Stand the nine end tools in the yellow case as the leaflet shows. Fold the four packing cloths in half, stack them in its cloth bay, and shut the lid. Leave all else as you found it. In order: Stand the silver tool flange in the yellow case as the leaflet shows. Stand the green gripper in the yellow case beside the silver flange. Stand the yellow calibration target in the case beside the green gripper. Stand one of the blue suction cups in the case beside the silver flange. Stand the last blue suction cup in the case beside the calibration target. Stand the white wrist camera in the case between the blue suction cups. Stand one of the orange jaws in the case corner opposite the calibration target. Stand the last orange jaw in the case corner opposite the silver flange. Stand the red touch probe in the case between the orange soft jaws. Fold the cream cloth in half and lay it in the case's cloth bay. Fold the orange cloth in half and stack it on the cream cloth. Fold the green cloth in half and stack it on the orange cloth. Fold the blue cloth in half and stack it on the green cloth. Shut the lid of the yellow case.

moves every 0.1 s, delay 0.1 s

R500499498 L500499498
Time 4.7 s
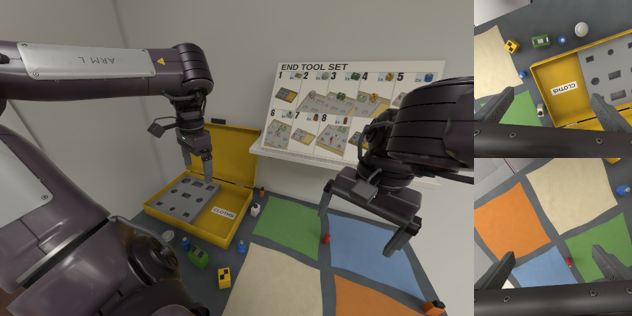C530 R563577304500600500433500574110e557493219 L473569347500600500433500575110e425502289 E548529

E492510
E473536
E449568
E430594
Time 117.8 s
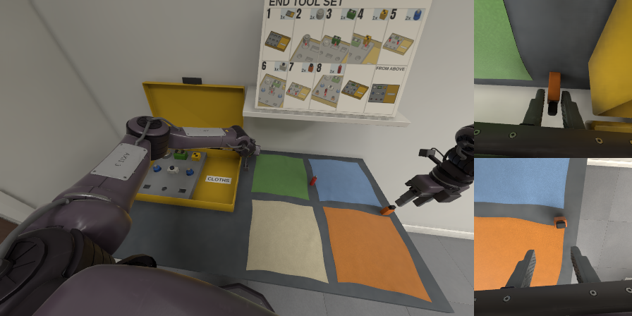C545 R645622316500600500600500502050e619533247 L519645407515571569402500522023e446562327 E522545

L499499499500500500494
hold
L499499499500500500494
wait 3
Le497513498
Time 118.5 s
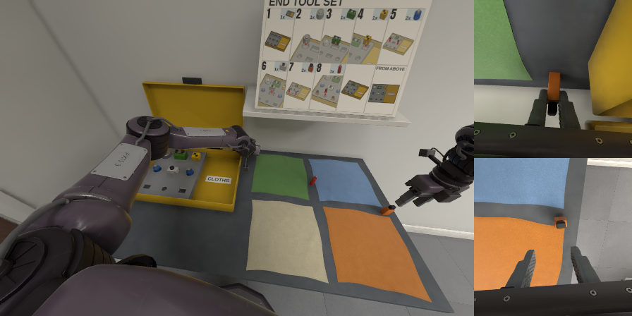C545 R645622316500600500600500502050e619533247 L519645406515571569402500522015e446562327 E522545

Le493523496
Le494524495
Le495523494
Le497522494
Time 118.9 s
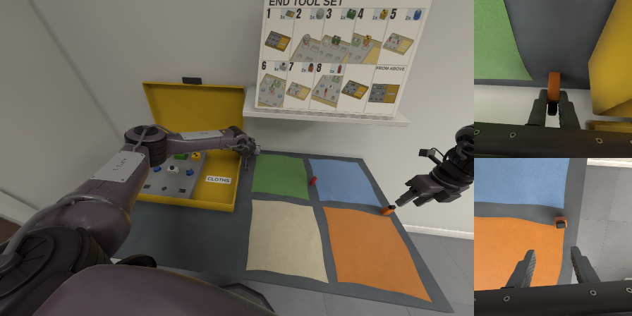C545 R645622316500600500600500502050e619533247 L519645406515571569402500522015e443569326 E522545

Le497523493
Le498523492
Le500522492
Le501521492
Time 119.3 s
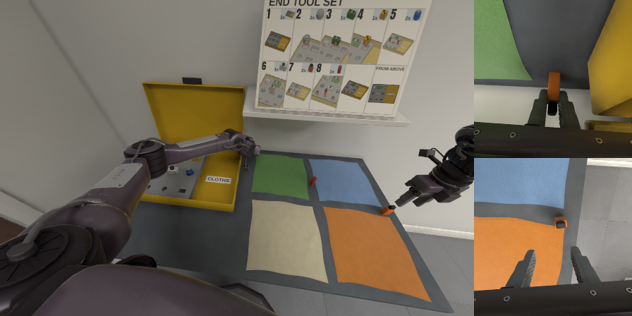C545 R645622316500600500600500502050e619533247 L519645407515571569402500522015e440579323 E522545

L500498498e501519492
L499494497e499510495
L498488494501500499500
L498482489
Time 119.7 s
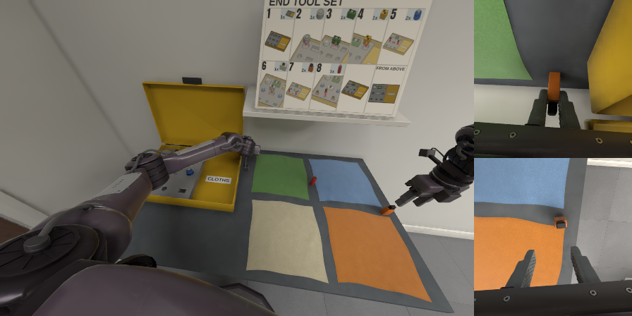C545 R645622316500600500600500502050e619533247 L519644406515571569402500522015e439586320 E522545

L496479483
L495477477
L493477473500501500500
L488478472500503500500
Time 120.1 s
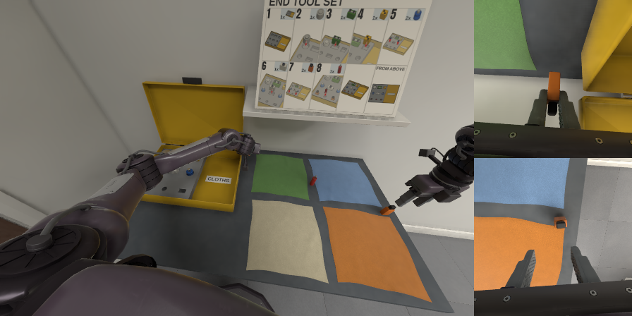C545 R645622316500600500600500502050e619533247 L518635399516570570402500522015e434586318 E522545

L482481472499505500500e477495494
L478485474499506500500
L475488476500508500500
L472491478500510500500
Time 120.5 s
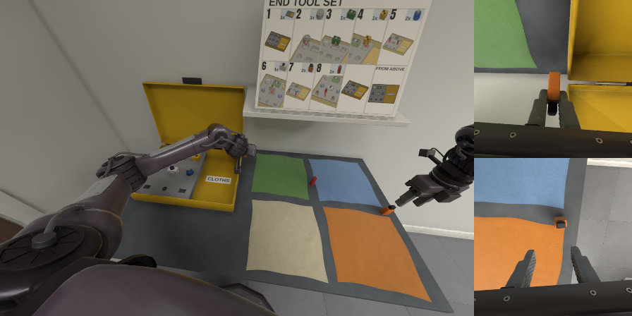C545 R645622316500600500600500502050e619533247 L511627387520570568404500528015e423585315 E522545

L469492480500511500500
L468494483500511500500
L467495485499512500500
L467495487499512500500
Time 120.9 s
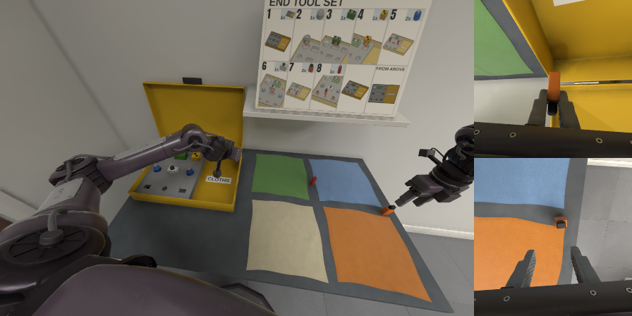C545 R645622316500600500600500502050e619533247 L499624379531570565410500543015e405578307 E522545

L467495488500513500500
L466496488501513500500
L466495488500513500500
L466496488500513500500
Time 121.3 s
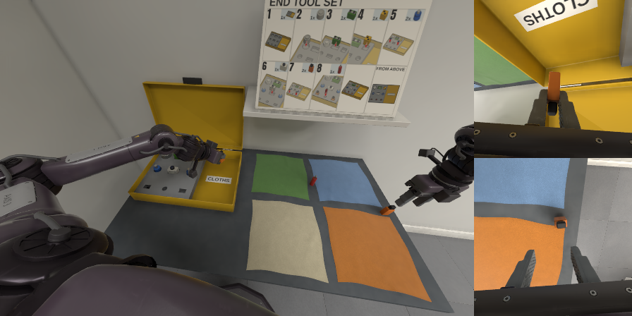C545 R645622316500600500600500502050e619533247 L484622374542570557420500560015e390565294 E522545

L466497488500513500500
L465498488500513500500
L465499488500513500500
L466500487500513500500
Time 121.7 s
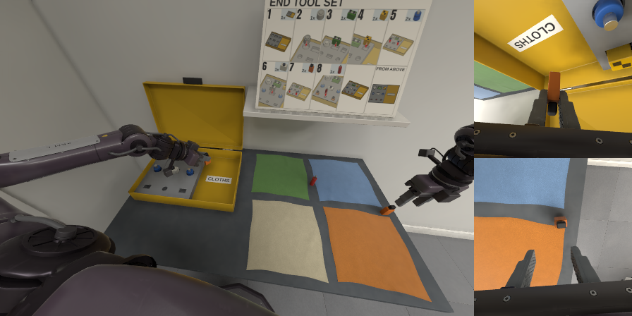C545 R645622316500600500600500502050e619533248 L469621369553570548433500574015e383550282 E522545

L467499487500514500500
L466499486500514500500
L466500485500514500500
L466500485500514500500
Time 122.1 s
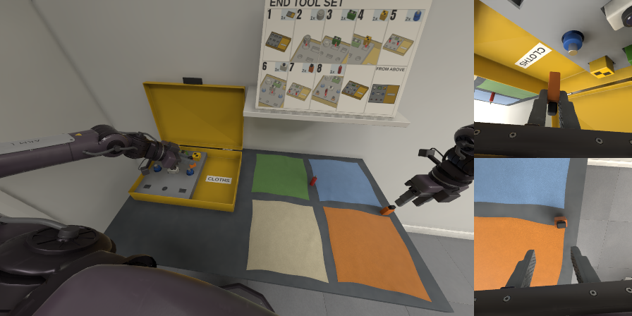C545 R645622316500600500600500502050e619533248 L454621363561570536450499587015e381540274 E522545

L466501486500514500500
L466501486500514500500
L466501486499514500500
L465500486499514500500
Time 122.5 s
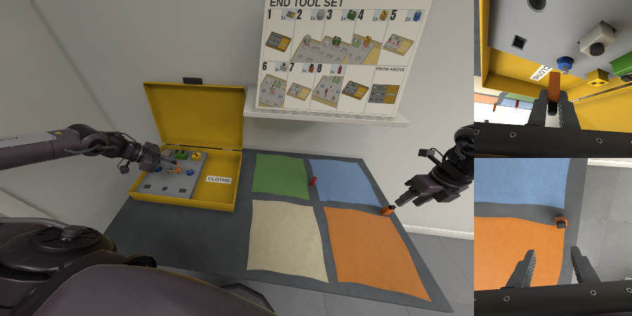C545 R645622316500600500600500502050e619533248 L441621358567570524467499594015e382535271 E522545

L465500487500514500500
L466501488500514500500
L466503488500514500500
L467507489500513500500
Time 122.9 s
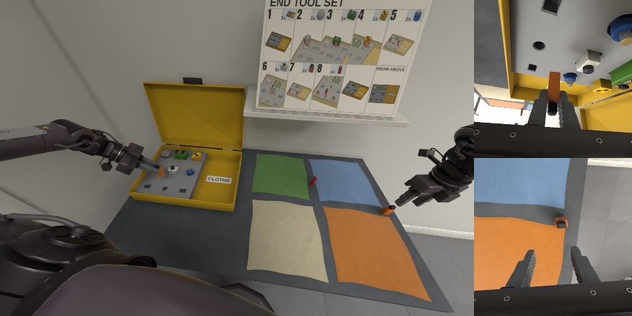C545 R645622316500600500600500502050e619533248 L425621353571570509488500599015e383533275 E522545

L470511491500512500500
L476515493500510501500
L483515495500507501500
L489512496500504500500
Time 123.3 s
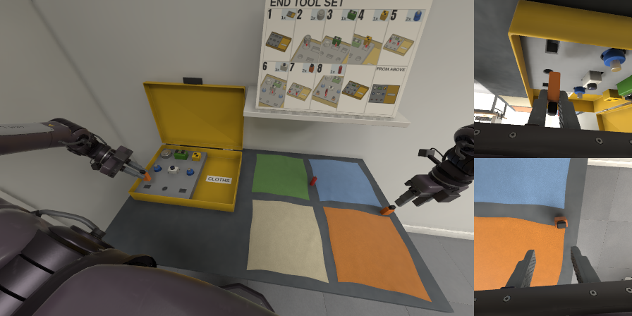C545 R645622316500600500600500502050e619533248 L410627349571570494509500600015e387533284 E522545

L493507497501502500500
L497502497
hold
L501499498
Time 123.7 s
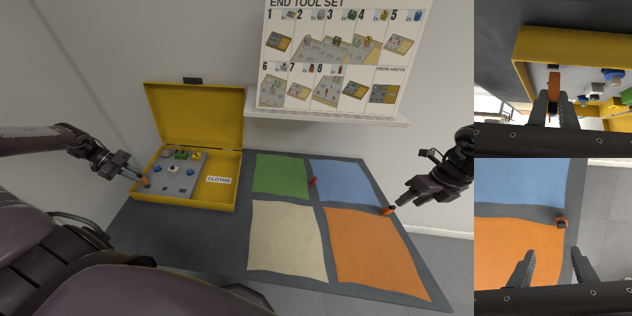C545 R645622316500600500600500502050e620533247 L406630348571570491513499599015e388535287 E522545

hold
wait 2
L501498498
L502498498
hold
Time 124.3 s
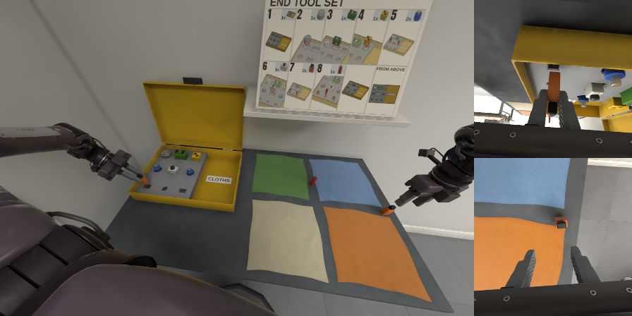C545 R645622316500600500600500502050e619533247 L406630348571570491513499599015e388535287 E522545

hold
hold
L501500498
L501502498
L501504497499500501500
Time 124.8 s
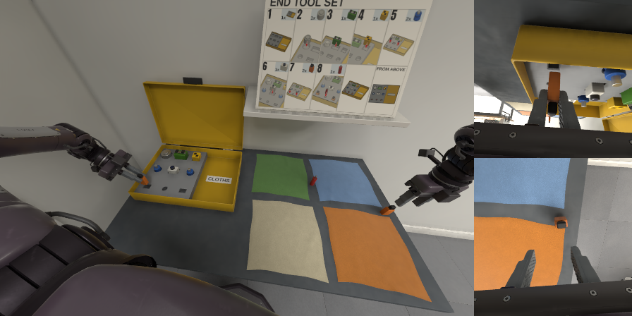C545 R645622316500600500600500502050e619533248 L406631348570570491513499599015e388535287 E522545

L501505497
L501506498
L501507498
L501508498
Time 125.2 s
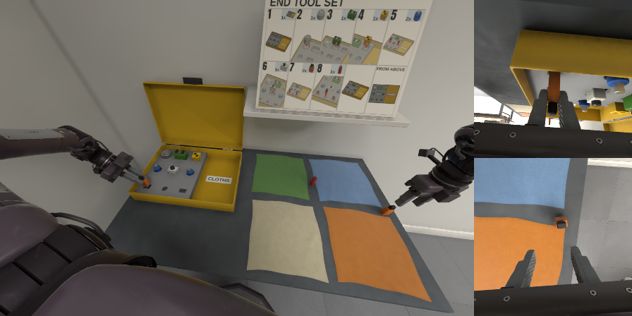C545 R645622316500600500600500502050e619533248 L407634348570571490513500599015e388536288 E522545

L501508498
L501508498
L500508498
L500506498
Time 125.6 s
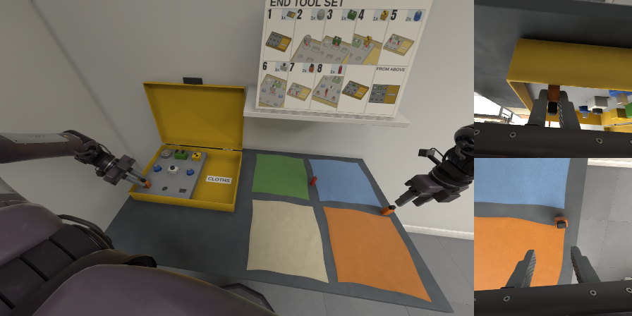C545 R645622316500600500600500502050e619533247 L407638348570571490513500599015e388539289 E522545

L501505498
L501503498
hold
L501499499
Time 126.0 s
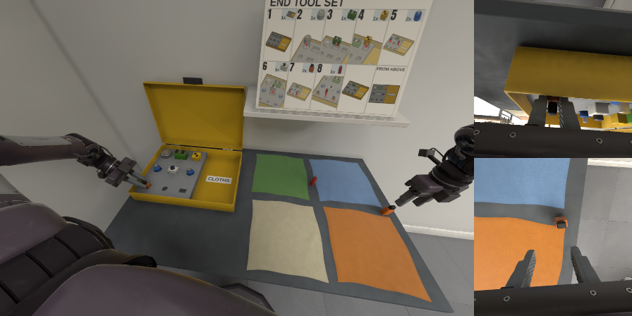C545 R645622316500600500600500502050e619533247 L407641347570571490513501599015e388541290 E522545

hold
hold
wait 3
L501498497
hold
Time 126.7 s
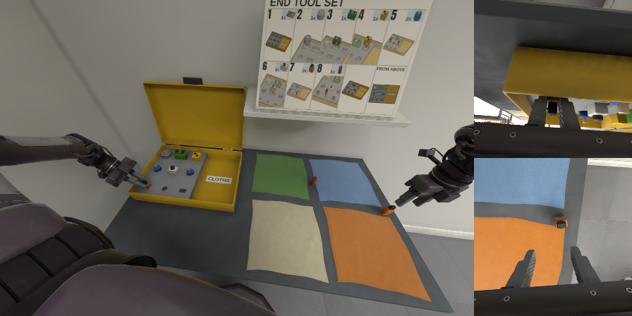C545 R645622316500600500600500502050e619533247 L407641348570571490513500599015e388541290 E522545

hold
hold
L500498498500500500515
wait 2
L501499498
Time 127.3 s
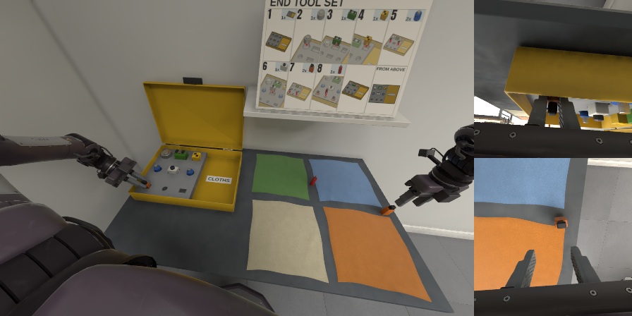C545 R645622316500600500600500502050e619533247 L407641347570571490513501599015e388541290 E522545

hold
hold
hold
hold
R501500499500500500494 L499492498501500500510
